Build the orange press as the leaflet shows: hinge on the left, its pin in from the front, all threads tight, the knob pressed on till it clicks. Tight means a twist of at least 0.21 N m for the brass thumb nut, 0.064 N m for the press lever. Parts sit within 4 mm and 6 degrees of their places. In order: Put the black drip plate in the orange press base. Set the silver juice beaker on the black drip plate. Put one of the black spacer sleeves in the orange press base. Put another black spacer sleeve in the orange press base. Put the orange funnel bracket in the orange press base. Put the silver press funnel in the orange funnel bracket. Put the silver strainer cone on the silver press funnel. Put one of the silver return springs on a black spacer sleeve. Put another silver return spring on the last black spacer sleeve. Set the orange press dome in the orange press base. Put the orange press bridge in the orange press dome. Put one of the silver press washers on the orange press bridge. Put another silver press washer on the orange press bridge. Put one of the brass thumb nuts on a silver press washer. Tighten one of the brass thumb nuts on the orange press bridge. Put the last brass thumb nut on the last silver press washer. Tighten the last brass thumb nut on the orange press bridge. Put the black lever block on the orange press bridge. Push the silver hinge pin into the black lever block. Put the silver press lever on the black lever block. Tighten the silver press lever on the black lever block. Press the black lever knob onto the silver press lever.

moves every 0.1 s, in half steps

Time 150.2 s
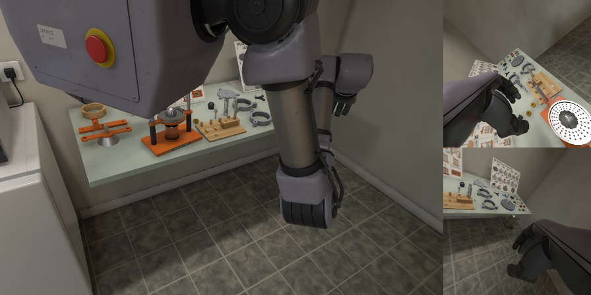C536 R585599431498600502536499593031t515524624i522569625m505570626r489540566l473538559e548592342 L455602522500600501414501450045t515483624i523423625m505423625r489460566l473463559e406585441

B545467526
B550463529
B552461531
B552461531
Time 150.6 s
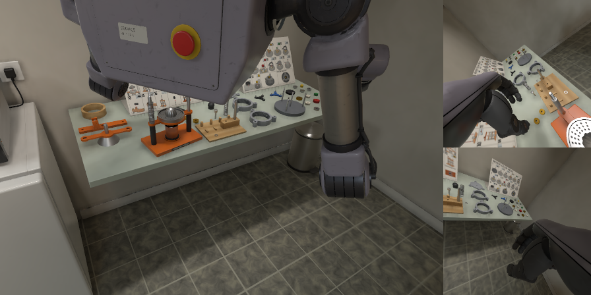C536 R603599453497600501528499596031t515524624i522569625m505570626r489540566l473538559e572592361 L464602533500600501418501442045t515483624i523423625m505423625r489460566l473463559e422585448

B552461531
B549463528
B545466526
B538472522
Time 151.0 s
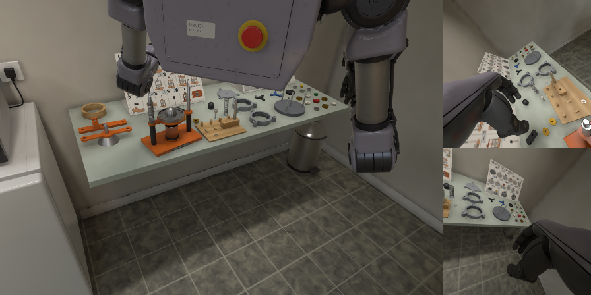C536 R618598477497600501520499598031t515524624i522569625m505570626r489540566l473538559e596592383 L474602545500600501423501436045t515483624i523423625m505423625r489460566l473463559e439585456

L497500499500498500500 B530478518
B522484513
L499500498500500500500 B512490508
hold
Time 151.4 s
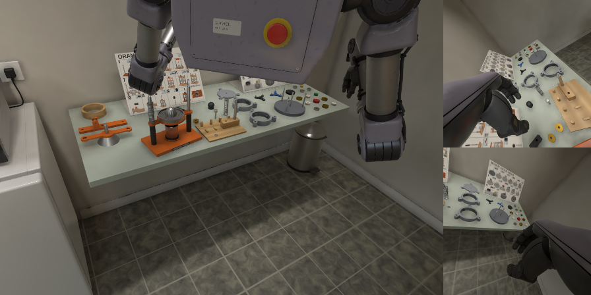C536 R623598487497600501517499599031t515524624i522569625m505570626r489540566l473538559e606592394 L477602550500600501426501433045t515483624i523423625m505423625r489460566l473463559e446585461

hold
hold
hold
hold
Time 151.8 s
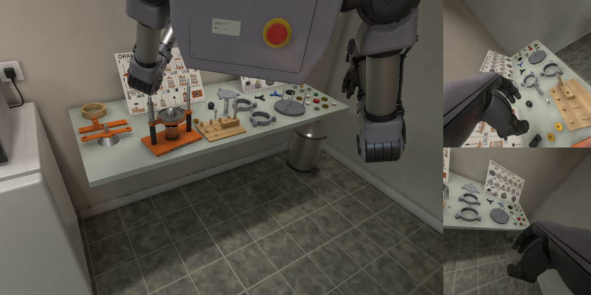C536 R623598486497600501517499599031t515524624i522569625m505570626r489540566l473538559e606592394 L476602549500600501426501433045t515483624i523423625m505423625r489460566l473463559e446585461

hold
L523524511500496500500
L547550524500490500500
L564566530497486499500
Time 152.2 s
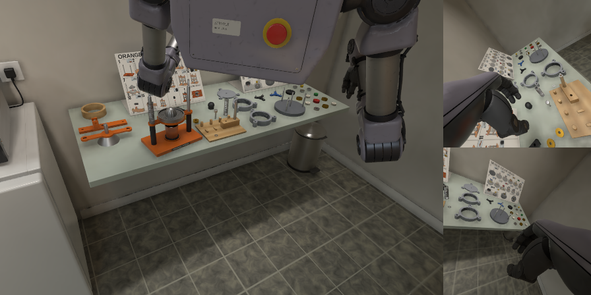C536 R623599486497600501517499599031t515524624i522569625m505570626r489540566l473538559e606592394 L481607551500600501428501430046t515483624i523423625m505423625r489460566l473463559e454587461

L568572535498484501500
L572576536500484500500
L576576534501484502500
L573576533501484502500
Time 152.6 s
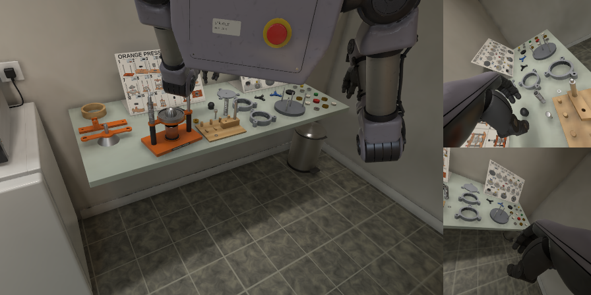C536 R623599486497600501517499599031t515524624i522569625m505570626r489540566l473538559e606592394 L497625560500600499438499421046t515483624i523423625m505423625r489460566l473463559e472587463

L576576534501484502500
L573576533501484502500
L571572532503484501500
L560560525503488501500
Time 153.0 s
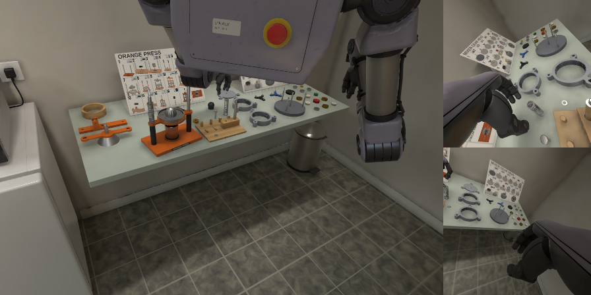C536 R623598486497600501517499599031t515524624i522569625m505570626r489540566l473538559e606592394 L512640567500600499447499415046t515483624i523423625m505423625r489460566l473463559e486581468

L549546519503490501500
L527526511
hold
hold
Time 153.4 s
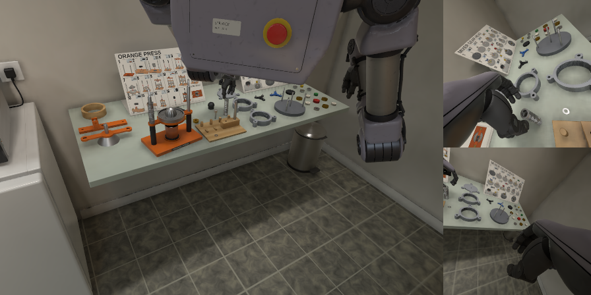C536 R623598486497600501517499599031t515524624i522569625m505570626r489540566l473538559e606592394 L517645569499600499450499413046t515483624i523423625m505423625r489460566l473463559e491577472

hold
L500516500t500497500i500501500m500502500
L499530503t500494500i500504500m500505500
L499534503m500505500
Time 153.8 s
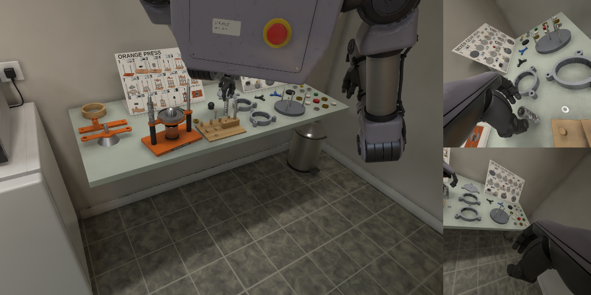C536 R623598486497600501517499599031t515524624i522569625m505570626r489540566l473538559e606592394 L517649569499600499450499413039t515480624i523425625m505426625r489460566l473463559e491576473

L499528503t500495500i500504500m500505500
L500522500t500496500i500504500m500505500
L500516500t500496500i500504500m500505500
L500508500t500496500i500504500m500505500
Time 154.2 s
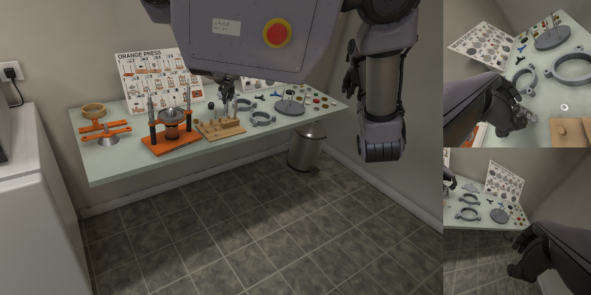C536 R623598486497600501517499599031t515524624i522569625m505570626r489540566l473538559e606592394 L517654569499600500450499413029t515475624i523430625m505432625r489460566l473463559e491574476

Lt500496500i500504500m500505500
Lt500496500i500504500m500505500
Lt500495500i500504500m500505500
Li500504500m500505500
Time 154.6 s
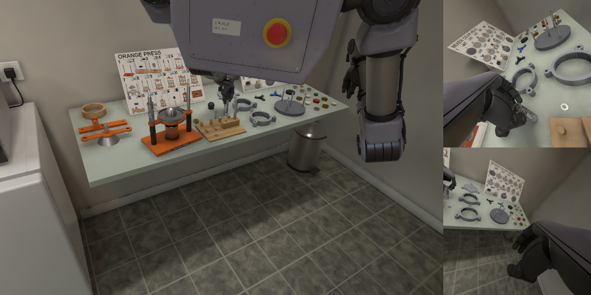C536 R623598486497600501517499599031t515524624i522569625m505570626r489540566l473538559e606592394 L517654569499600500450499413019t515470625i522435625m505438626r489460566l473463559e491574476

Lt500495500i500504500m500505500
Lt500501499i500504500m500500499
Li500504500m500500499
Lt500497499i500501500m500502499
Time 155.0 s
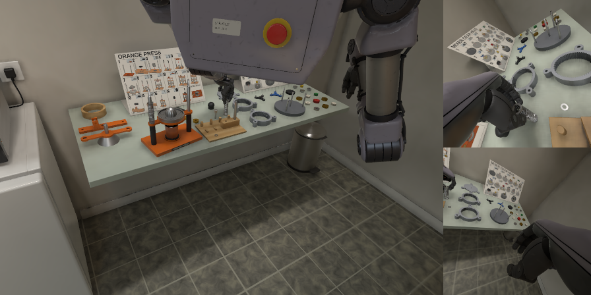C536 R623598486497600501517499599031t515524624i522569625m505570626r489540566l473538559e606592394 L517654569499600500450499413019t515472624i522439625m505438625r489460566l473463559e491574476

Lt501488498i500502499m500506499r500500499l500500499
Lt501482496i500504498m500508497r500500497l500500497
Li500506498m500508497
L500496500i499507498m500509496r500500497
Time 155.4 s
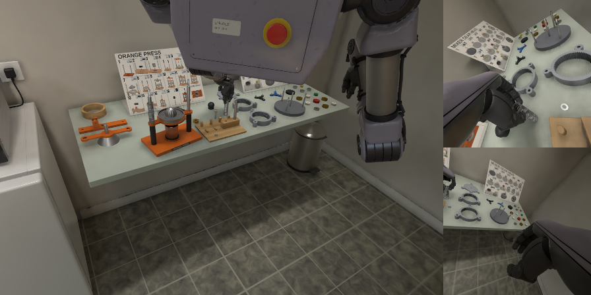C536 R623598486497600501517499599031t515524624i522569625m505570626r489540566l473538559e606592394 L517654569499600500450499413015t515468624i522438625m505439626r489460563l473463557e491574476

L500484500r500500497l500500498
L500472500l500500498
L501464502t502484495m500510496r500500497l500500498
L497462499i499507498r500499497l500499498
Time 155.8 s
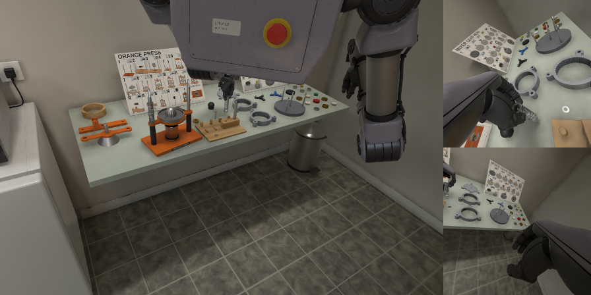C536 R623598486497600501517499599031t515524624i522569625m505570626r489540566l473538559e606592394 L517648569499600500450499413015t515468624i522438625m505440626r489460560l473463554e491576473

L493450492499504498500l500499498
L483440483499510498500t501483495i499508498r500499497l500499498
L468428471501516497500t501482494i499508497m500510495l500499498
L455422459499520498500t502480493i499509497m500511495r500499498
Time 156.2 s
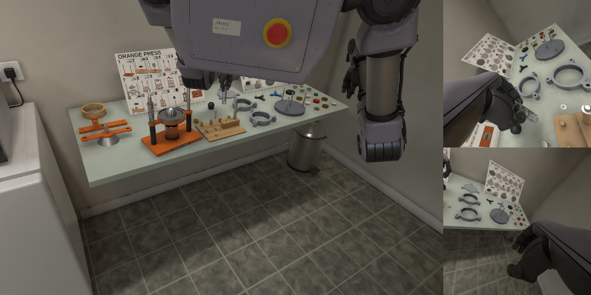C536 R623598486497600501517499599031t515524624i522569625m505570626r489540566l473538559e606592394 L512634564501600501443501418014t515468624i522439625m505440626r488459557l473461552e487582467

L450424448499522498500l500499499
L446426445499520498500r500499499l500499499
L445426441499520498500
L445426441497520499500
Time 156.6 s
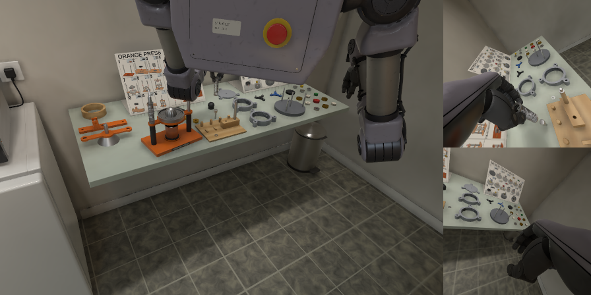C536 R623598486497600501517499599031t515524624i522569625m505570626r489540566l473538559e606592394 L501617552502600501432502427014t515468624i522439625m505440626r488457556l472460551e477589459

L444428439497520499500
L447430440497520499500
L447428442497520499500
L447424442499520498500
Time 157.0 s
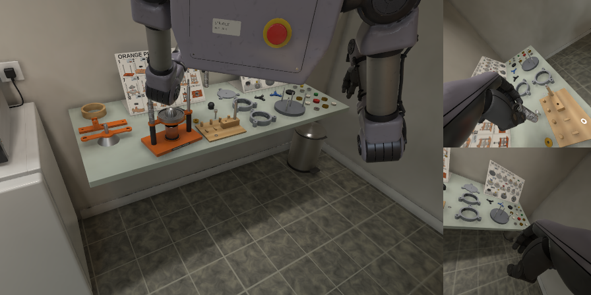C536 R623598486497600501517499599031t515524624i522569625m505570626r489540566l473538559e607592394 L490602539502600501422502437014t515468624i522438625m505440626r488457556l472460551e461591455

L447424442500518500500
L447426440499520503500
L448434438497522503500
L451450435497522503500
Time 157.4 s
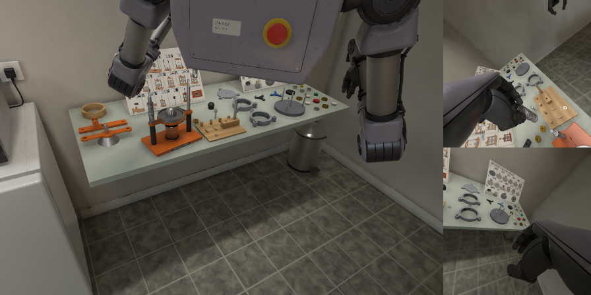C536 R623598486497600501517499599031t515524624i522569625m505570626r489540566l473538559e607592394 L479587526499600502414500450014t515468624i522438625m505440626r488457556l472460551e434584453

L461474439496518501500
L473494448496514499500m500512494
L485502471
hold
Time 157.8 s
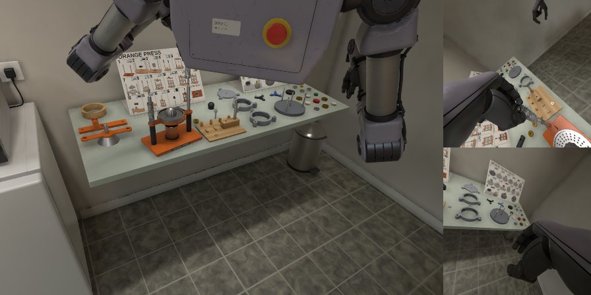C536 R623599486497600501517499599031t515524624i522569625m505570626r489540566l473538559e606592394 L474585517499600500410499457014t515468624i522439625m505440625r488457556l472460551e411571447

hold
hold
L500502500499502498500
L500508500
